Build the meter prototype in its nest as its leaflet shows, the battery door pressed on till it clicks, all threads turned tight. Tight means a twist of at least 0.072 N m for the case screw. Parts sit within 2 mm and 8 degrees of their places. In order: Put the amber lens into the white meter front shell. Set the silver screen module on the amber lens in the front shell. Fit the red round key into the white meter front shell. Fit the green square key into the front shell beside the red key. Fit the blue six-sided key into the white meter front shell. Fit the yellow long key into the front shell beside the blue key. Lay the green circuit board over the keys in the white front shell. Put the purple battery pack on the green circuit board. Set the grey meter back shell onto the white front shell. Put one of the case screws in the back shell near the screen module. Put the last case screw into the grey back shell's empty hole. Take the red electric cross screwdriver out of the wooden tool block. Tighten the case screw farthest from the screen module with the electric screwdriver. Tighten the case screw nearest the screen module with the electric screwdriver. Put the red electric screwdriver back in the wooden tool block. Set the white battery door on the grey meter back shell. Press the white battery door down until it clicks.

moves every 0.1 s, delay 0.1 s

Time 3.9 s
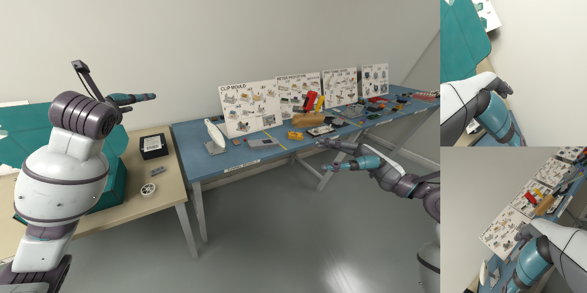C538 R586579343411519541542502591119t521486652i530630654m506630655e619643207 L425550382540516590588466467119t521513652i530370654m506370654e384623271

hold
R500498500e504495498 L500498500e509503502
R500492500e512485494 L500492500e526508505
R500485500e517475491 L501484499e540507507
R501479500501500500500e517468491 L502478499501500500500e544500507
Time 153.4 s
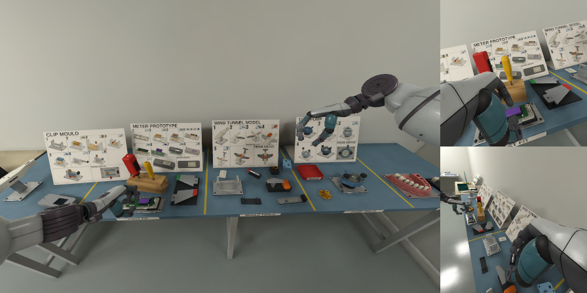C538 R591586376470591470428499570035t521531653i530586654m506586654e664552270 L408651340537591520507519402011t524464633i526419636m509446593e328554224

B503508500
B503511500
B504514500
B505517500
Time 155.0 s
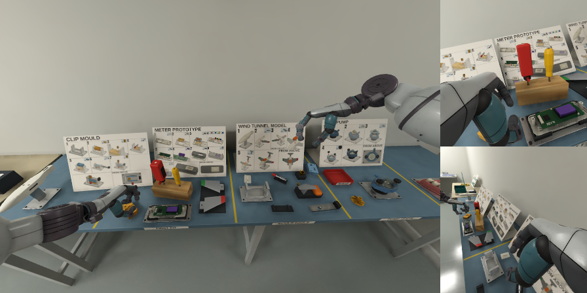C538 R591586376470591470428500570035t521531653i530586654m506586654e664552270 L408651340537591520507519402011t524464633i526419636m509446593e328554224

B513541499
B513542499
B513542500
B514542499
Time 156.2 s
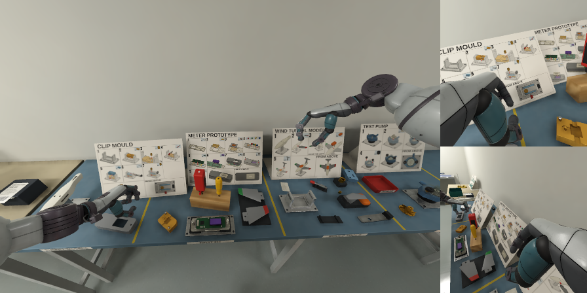C538 R591586376470591470428500570035t521531653i530586654m506586654e664552270 L408651340537591520507519402011t524464633i526419636m509446593e328554224

B512536499
B511534499
B510532499
B509530500
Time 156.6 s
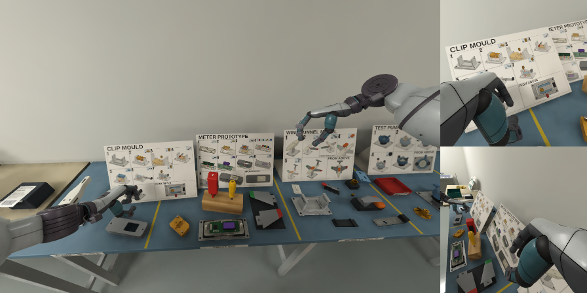C538 R591586376470591470428500570035t521531653i530586654m506586654e664552270 L408651340537591520507519402011t524464633i526419636m509446593e328554223

B509528500
B508526500
B507524499
B507521499
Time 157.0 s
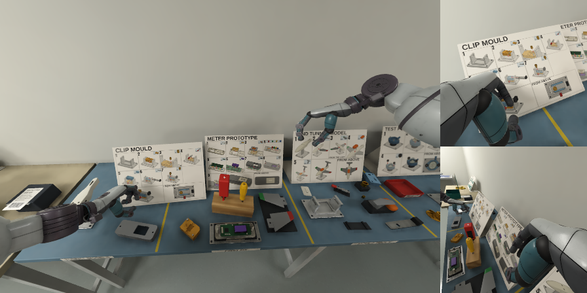C538 R591586376470591470428500570035t521531653i530586654m506586654e664552270 L408651340537591520507519402011t524464633i526419636m509446593e328553224

B506518500
B505516500
B504513500
B503510500
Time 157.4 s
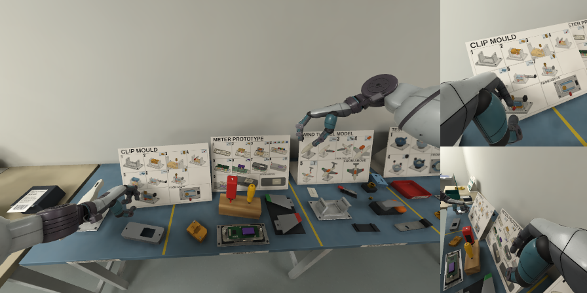C538 R591586376470591470428500570035t521531653i530586654m506586654e665552270 L408651340537591520507519402011t524464633i526419636m509446593e329553223

B502507500
B501505500
hold
hold
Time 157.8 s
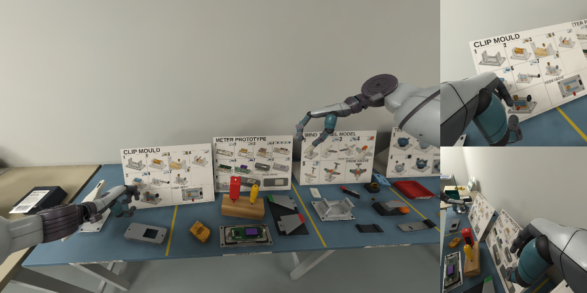C538 R591586376470591470428500570035t521531653i530586654m506586654e664552270 L408651340537591520507519402011t524464633i526419636m509446593e328554224

hold
L501500492
L501500484
L500500480
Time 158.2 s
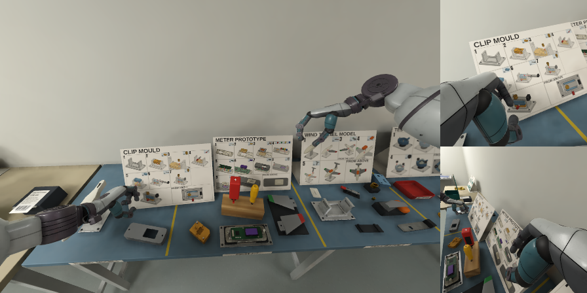C538 R591587376470591470428500570035t521531653i530586654m506586654e664552270 L408651337537591520507519402011t524464633i526419636m509446593e328552222

L501500483
L500501490
hold
hold
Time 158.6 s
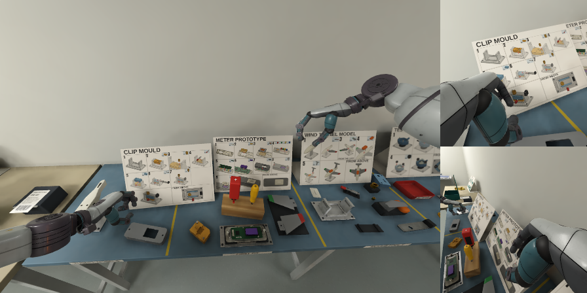C538 R591586376470591470428500570035t521531653i530586654m506586654e664552270 L408651333537591520507519402011t524464633i526419636m509446593e328550219

hold
hold
Lt500503505i499495506m500500505
Lt500516516i499480517m499496525
Lt501535520i500462518m497470551
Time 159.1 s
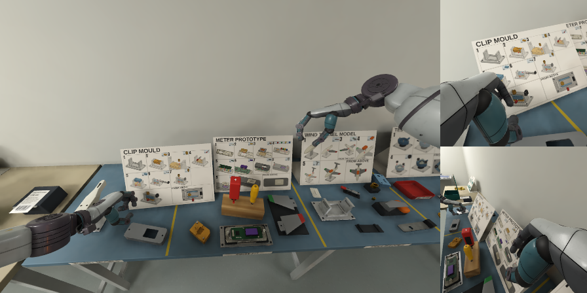C538 R591586376470591470428500570035t521531653i530586654m506586654e664552270 L408651333537591520507519402013t524465634i525418637m509446594e328550219

Lt498541513i503463510m497442552
Lt498532503i506473500m499431533
Lt497517498
Lm500477501
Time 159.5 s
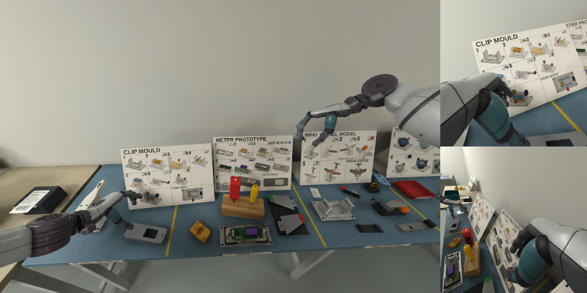C538 R591586376470591470428500570035t521531653i530586654m506586654e664552270 L408651333537591520507519402111t523510653i529373654m506383655e328550219

hold
hold
hold
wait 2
R498500484 L505500490497504501500t500494501i500506501m500501499
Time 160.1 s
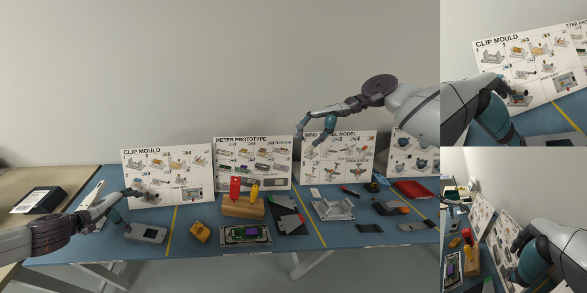C538 R591586376470591470428500570035t521531653i530586654m506586654e664552270 L408651333537591520507519402119t521514652i530370653m506370655e328550219

R495500467 L511500480494508503500t500491501i500509501m500505499
R494499453i500499500 L515502471491512504500t500489501i500511501m500508500
R493498446 L517506467490513505500t500489500i500510500m500510500
R492500444500499500500 L514513472492511504500t500489500i500510500m500510500
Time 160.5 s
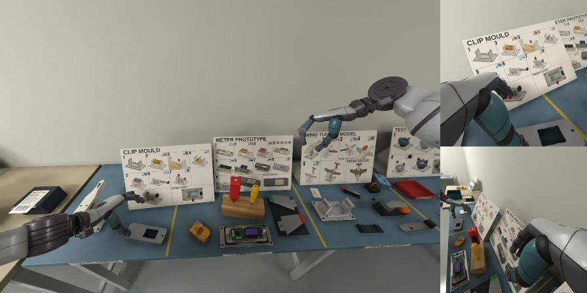C538 R590586365471591470428500570034t521531653i530586654m506586654e667551261 L412652326535593510497512401107t522505653i530380654m506375654e328548218

R491502446 L510518480494508503500t500489500i500511500m500511500
R491509449499499501500 L505514490496505502500t500494500i500506500m500511500
R492518452 Lt500494500i500506500m500511500
R495531460 Lt500496500i500502500m500500501
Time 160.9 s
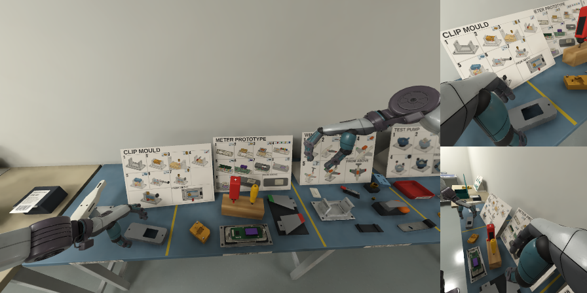C538 R586589340471591470428500569034t521531653i530585654m506586654e673546237 L416658316531595497484502401080t522492653i530392654m506390654e328550219

R497543470 Lt499500500m500500501
R498551480 Lt500501500i500501500m500501500
R498553486 L500501501t500496500i500504500m500504499
R498554489 Lt500499500i500501500m500501500
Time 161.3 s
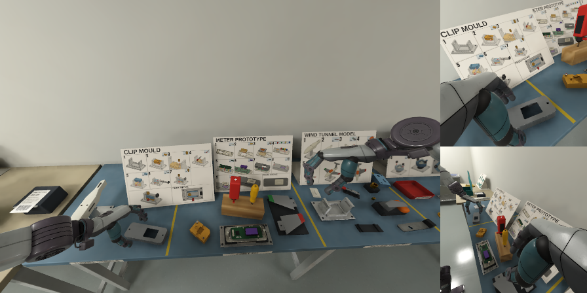C538 R584604330471591470428500569034t521531653i530585654m506586654e673545231 L416658317531595497484502401077t521490653i530394654m506392655e328550220

R498554489 Lm500501500
R498553488 Lm500501500
R498553487
R498553487 Lm500501500
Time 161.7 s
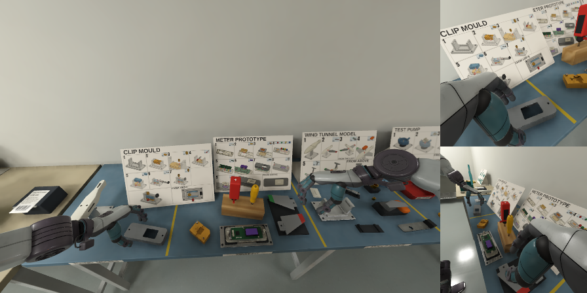C538 R584629324471591469427500569034t521531653i530585654m506586654e673547232 L416658316531595497484502401073t522489653i530396654m506394654e328550219

R499552489
R499544491
R499533493
R499518496
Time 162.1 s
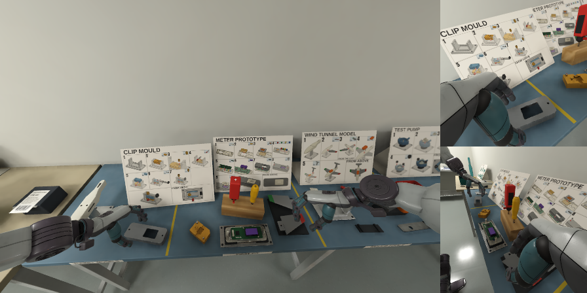C538 R583649320471591469427500569034t521531653i530585654m506586654e673551235 L416658316531595497484502401073t522489653i530396654m506395654e328550219

R500507498
hold
R500499500500499500500
hold
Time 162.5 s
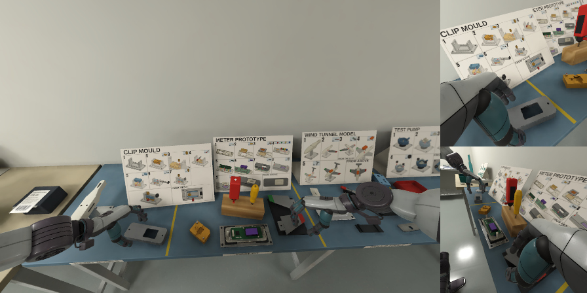C538 R583652319471591470427500569034t521531653i530585654m506586654e673551236 L416658316531595497484502401073t522489653i530396654m506395654e328550219

hold
L512504502
L521508504
L520513503
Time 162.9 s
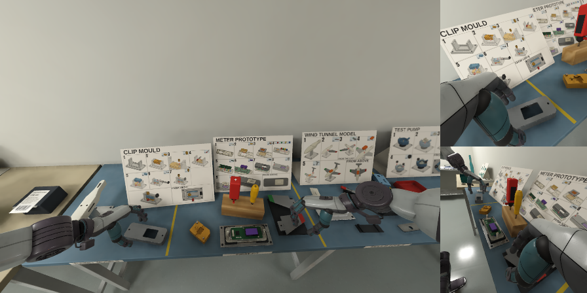C538 R583652319471591469427500568034t521531653i530585654m506586654e673551236 L419659317531595497484502401073t521489653i530396654m506395654e328553222

L510515502
L503517500
L501515499
L500509500
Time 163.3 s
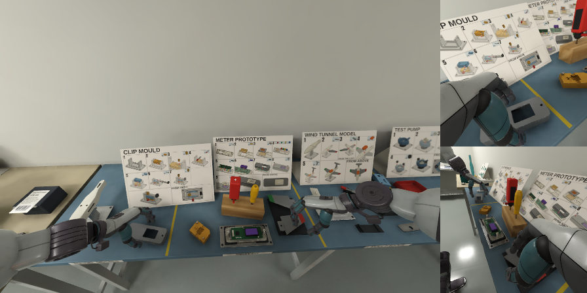C538 R583652319471591469427500568034t521531653i530585654m506586654e673551236 L423665317531595496484502401073t521489653i530396654m506395654e328558225

hold
hold
Lt500498500i500502500m500502500
Lt500495500i500505500m500505500
Li500505500m500505500
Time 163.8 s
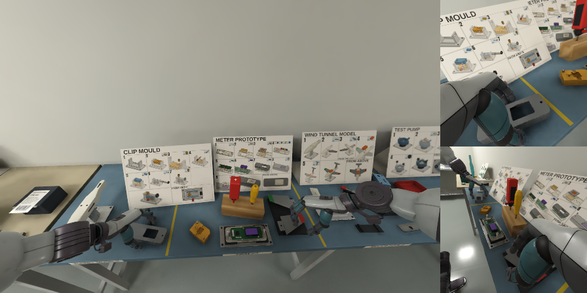C538 R583652319471591469427500568034t521531653i530585654m506586654e673551236 L423666318531595497484502401071t521488653i530397654m506396654e328558226

Lt500495500i500505500m500505500
Lt500496500i500505500m500505500
Lt500496500i500505500m500505500
Lt500496500i500505500m500505500
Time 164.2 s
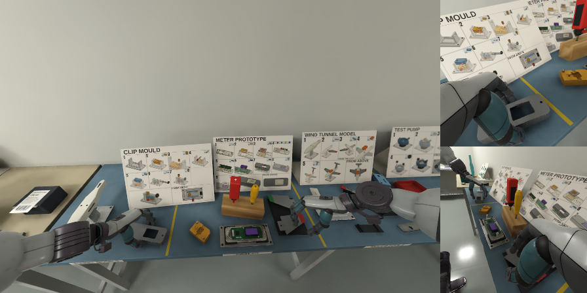C538 R583652319471591469427500568034t521531653i530585654m506586654e673551236 L423666318531595497484502401060t522483653i530402654m506402654e328558226

Lt500496500i500505500m500505500
Lt500501500i500500501m500501500
Lt500495500i500502500
Lt500489499i500506499m500502499
Lt501485498i500509498m500504499
hold
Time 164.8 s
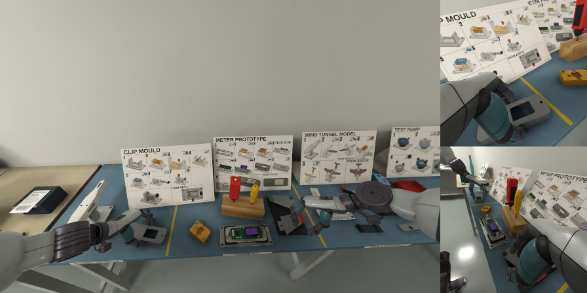C538 R583652319471591469427500568034t521531653i530585654m506586654e673551236 L423666318531595497484502401053t522480653i530406655m506406654e328558226

Lt501485498i500510499m500506499
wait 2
L501484500i500510498
L504469501500499500500
L519465506
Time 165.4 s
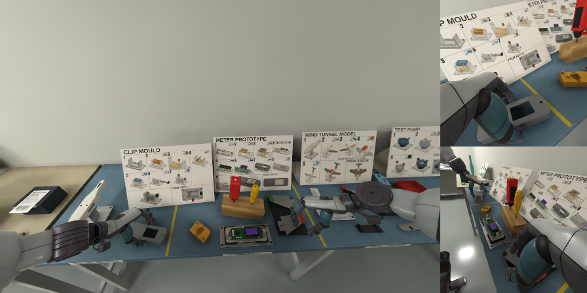C538 R583651319471591469427500568034t521531653i530585654m506586654e673551235 L424660318531595497484502401053t522480653i530407655m506406654e328556224

L536474509
L549484513
L554491516500499500500
L556495516e514541547
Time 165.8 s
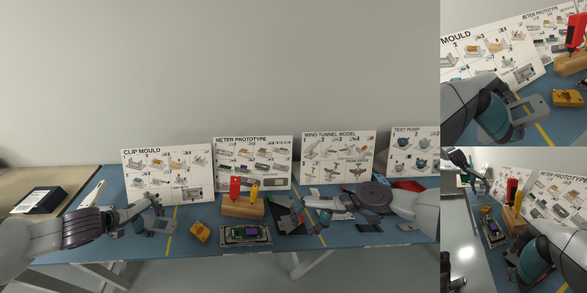C538 R583652319471591469427500568034t521531653i530585654m506586654e673551236 L438653322531595497484502401053t522480653i530407655m506406654e329561231

L557495515e517541549
L557494514501499500500e522541550
L557496512e527543549
L557496509e530542548
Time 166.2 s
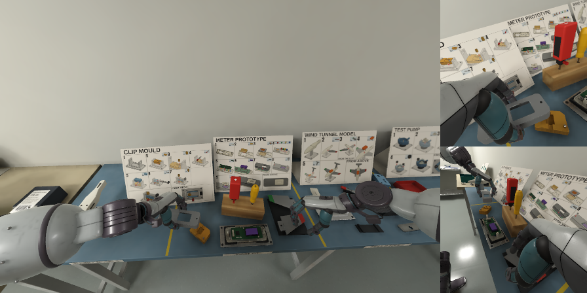C538 R583652319471591469427500568034t521531653i530585654m506586654e673551236 L461651328531595497486502401053t522480653i530407655m506406654e336578250

L558497505500499500500e535541547
L558498499e538541545
L558498495e542539541
L557501489500499500500e545540538
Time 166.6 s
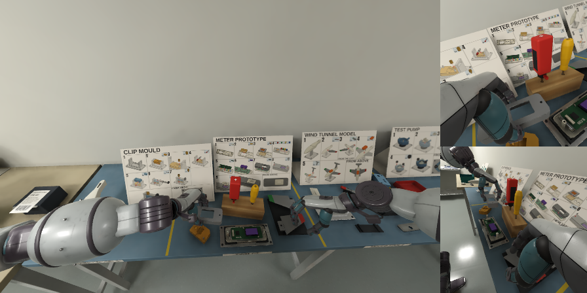C538 R583652319471591469427500568034t521531653i530585654m506586654e673551236 L487650328531595497487502401053t522480653i530407655m506406654e354599274

L557499487e549538535
L556501484500498500500e552538532
L556499484500497500500e557537530
L555495482500493500500e566538529
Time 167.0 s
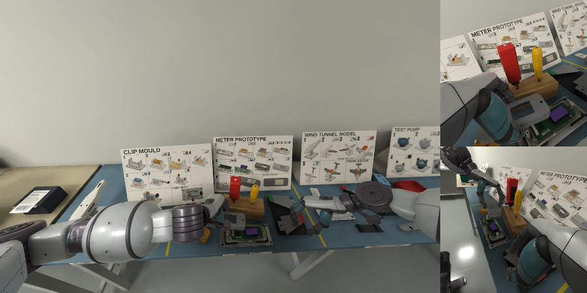C538 R583652319471591469427500568034t521531653i530585654m506586654e673551236 L510650323531595498490502400053t522480653i530407655m506406654e376615287

L552493482500489500500e571537525
L539503485501489500500e556531513
L523514490501493501500
L508514495500497501500
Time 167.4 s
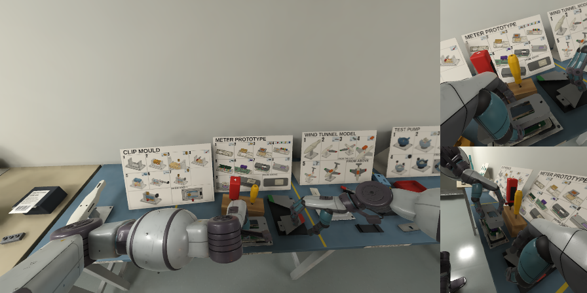C538 R583652319471591469427500568034t521531653i530585654m506586654e672551236 L526651317531595503504502400053t522480653i530407655m506406654e397627293

L501505499
L499500501
hold
L500501500
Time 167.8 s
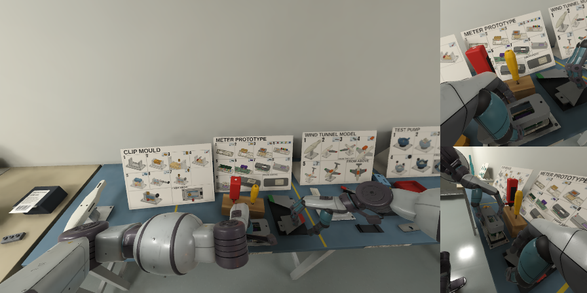C538 R583651319471591469427500568034t521531653i530585654m506586654e673551236 L527652317531595503504502400053t522480653i530407655m506406654e399628293

L500506501
L499511502
L499514501
L499513501
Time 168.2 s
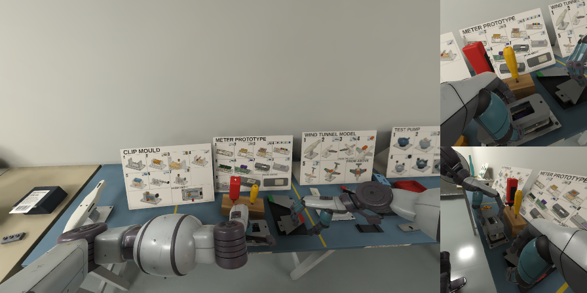C538 R583651319471591469427500568034t521531653i530585654m506586654e673551236 L527656317531595503504502400053t522480653i530407655m506406654e398629291

L500513500e497501496
L500512500
L500510500
L500511499
